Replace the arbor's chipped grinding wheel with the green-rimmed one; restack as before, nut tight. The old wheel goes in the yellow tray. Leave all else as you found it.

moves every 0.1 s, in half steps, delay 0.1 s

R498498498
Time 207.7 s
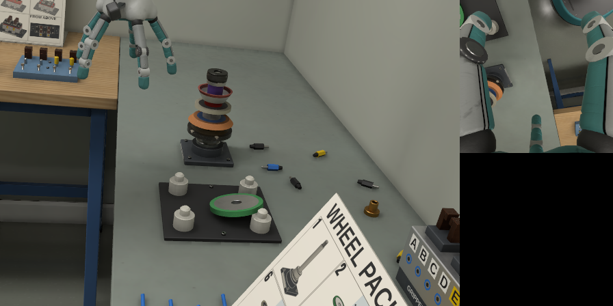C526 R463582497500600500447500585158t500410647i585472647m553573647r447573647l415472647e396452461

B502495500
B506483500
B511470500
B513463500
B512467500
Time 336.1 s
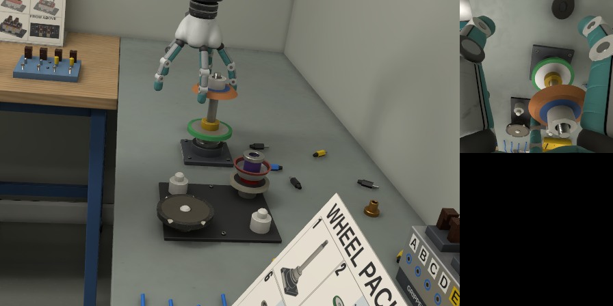C526 R495603543499600501579501439158t500415647i581474646m553570645r446571645l419474647e436480485

R498538498496500494500m462493502r538492503
R498542498498500496500r539492503
R498542498m461493503
R498540498m460493502r540491502
R498530498m459492502r541491502
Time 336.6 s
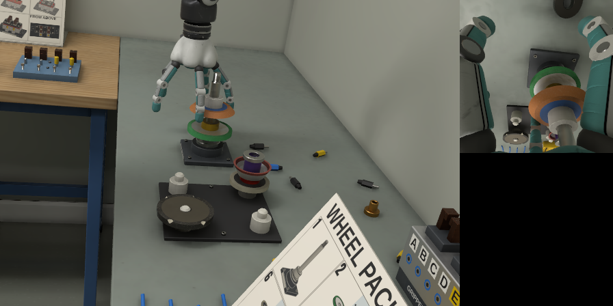C526 R495615543503600498579496439158t500415647i581474646m553570645r447571645l419474647e438486489

R498518498
R498506498m458491502r542490502
Rm457491502
Rr543490502
Rm456490502r544489502
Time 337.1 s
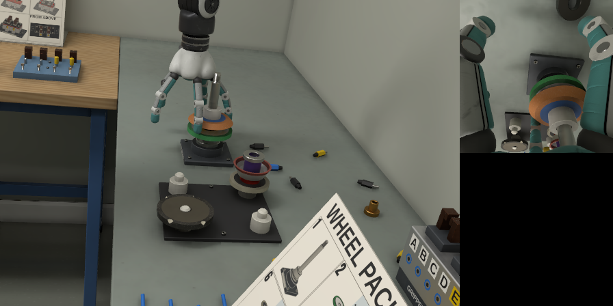C526 R495620543503600498579496439158t500415647i581474646m553571645r447571646l419474647e439489491

Rt500498500i502499501m456492503r543491503l498499500
R498498498t500494499i505498500m458495504r542495504l494498499
R498500498t500491497i508497497m460499502r539499502l492497497
R498502498t500490495i509497495m464503501r536503501l491497495
R498506498t500489494i510497494m467507499r532507499l490497494
R498506498500500500500t500489493i511497493m472512496r527511496l489496493
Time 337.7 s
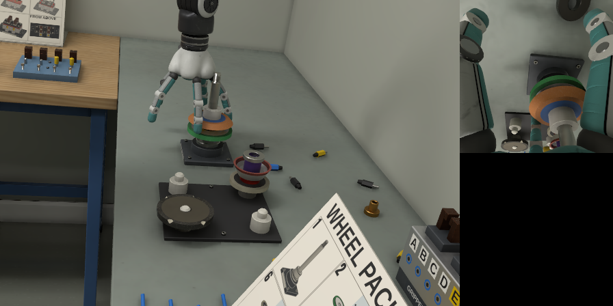C526 R495620543504600497579495439158t500404643i591470643m554574646r446574646l410471643e439489491

Rt500489492i511497492m477514494r522513494l489496492
R502504496t500490492i510497492m482516493r518515493l489497492
Rt500494495m484515493r516515494l493498495
R502500494m487510495r513511495
R500500498i502499499m493504498r508505498
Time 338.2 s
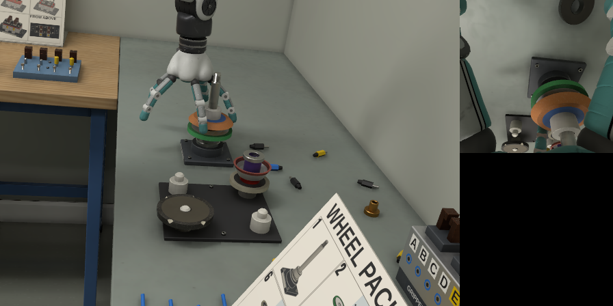C526 R495622544504600497579495439158t500389632i604467634m546597634r453595635l395466634e439490492

R498502500m498501500r502502500
R496502500m501500500r499501500
Rm503499500r497499500
Rm504498501r496498501
Rm506497501r494497501
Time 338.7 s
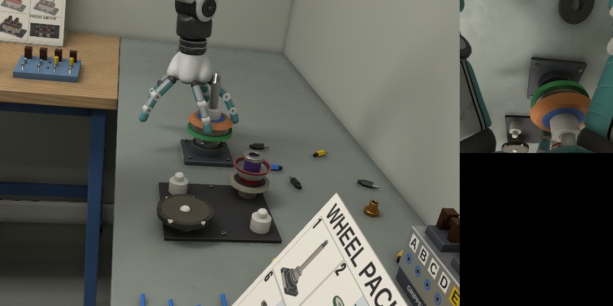C526 R494622544504600497579495439158t500389632i606466633m548598632r452598633l395466633e439490492

Rm506497501r489495500
Rm510496500r489495500
Rm509496500r492497499
Rm507497500r494497499
Rm505497500
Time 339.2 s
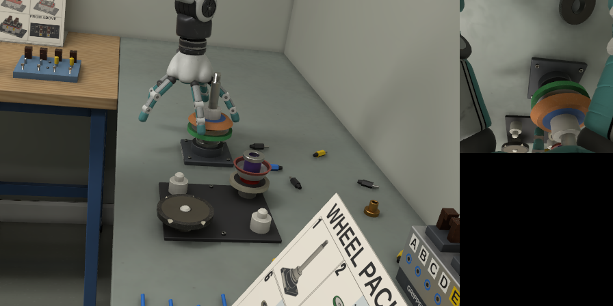C526 R494622544504600497579495439158t500389632i606466633m561592633r438592633l395466633e439490492

R500496498
R500480498
R500462496
R507442484r499501499
R518432471
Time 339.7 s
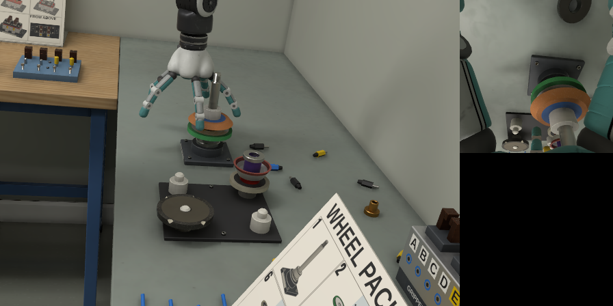C526 R494617543504600497579495439158t500389632i606466633m565590633r436589634l395466633e438486489

R531432452
R541440436
R539454438500496500500
R533470450500492500500t500502502i498501501m500499500r501498501l502500501
R528480455498488502500t500506505i495502504m498496503r503495504l505502504
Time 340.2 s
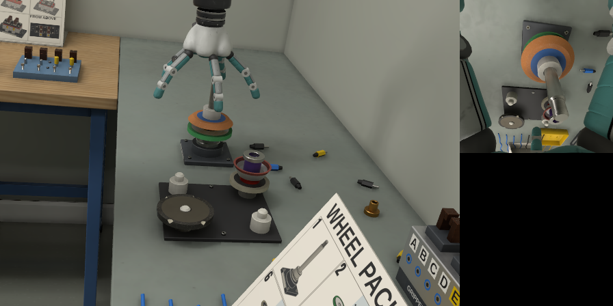C526 R504602530504600498580496441158t500389632i606466633m565590633r436589634l395466633e438477479

R526484457498482502500t500509507i492503506m496493505r505493506l508503506
R526486459500480500500t500510507i490503507m494491507r506491507l510503507
R524488459500478500500t500511507i490503507m494492507r507491508l510503507
R524490459500476502500t500511507i490503507m494492507r506491507l510503507
R526492459500474502500t500509505i490503506m493492506r506491505l510503506
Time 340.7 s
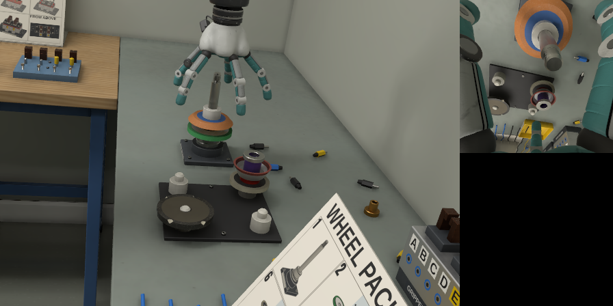C526 R511598519503600498590496457158t500403642i594470641m559580641r443579642l406470642e440476474

R526494459500472502500t500508503i489503504m493491505r506491503l511504504
R526494459500472502500t500507501i489504502m493490503r506491502l511504502
R526496457500472500500t500505500i490503500m494492501r506492500l511503500
R524500459500472500500t500504500i491503500m494492500r506492500l510503500
R524502459500472502500t500504500i491503500m495492500r506492500l509503500
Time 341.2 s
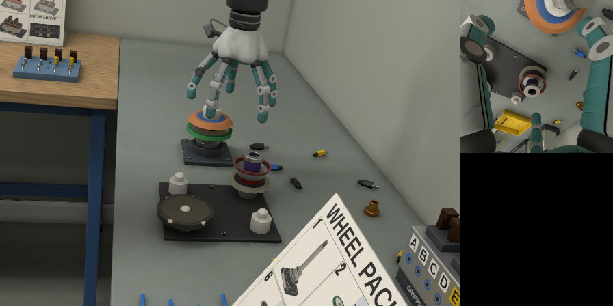C526 R518597508502600499598498482148t500415647i577475646m548566647r453564647l424475647e444476469

R526504459500472502500t500506500i490503500m494492500r506492500l510503500
R526510459500472500500t500508500i490503500m494492500r506492500l510503500
R524514461500474500500t500510500i489503500m493491500r507491500l511504500
R522516463500476502500t500510500i489504500m493491500r507491500l511504500
R520520467502476502500t500509500i489504500m493491500r507491500l510504500
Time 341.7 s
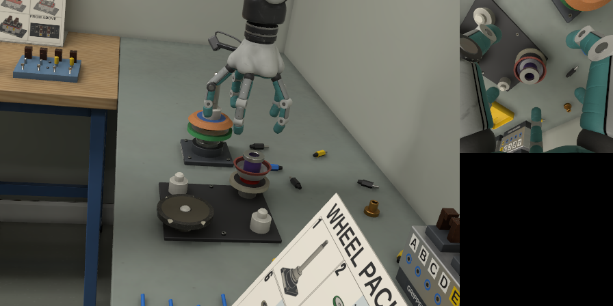C526 R526600498501600499600499508119t500427647i562480646m539554647r462552647l439480647e449480465

R515524473502480500500t500509500i495502500m497496500r503496500l504501500
R513524477500484498500t500509500i495501500m497496500r502497500l504501500
R509526482500486500500t500510500i497501500m498497500
R505526488500490500500t500501500i495502500m497495500r503495500l506502500
R502520492500492500500t500510499i481506497m488483497r512484497l519506497
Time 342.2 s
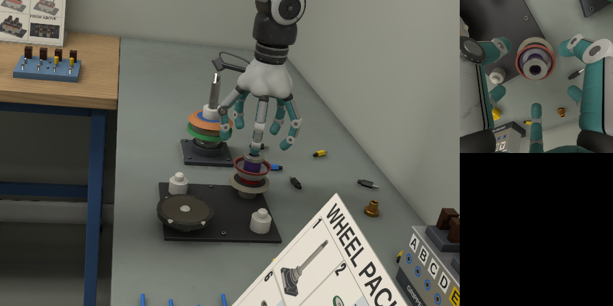C526 R529607492500600500597500524099t500441647i553483646m533546647r467545647l447483647e453483463

R500516496500494500500t500502500i501500500m500499500r500501500l499500500
R500512498500496500500t500502500i505498500r497505500l495498500
R500508498i509497501r494508501l491497501
R498504498
hold
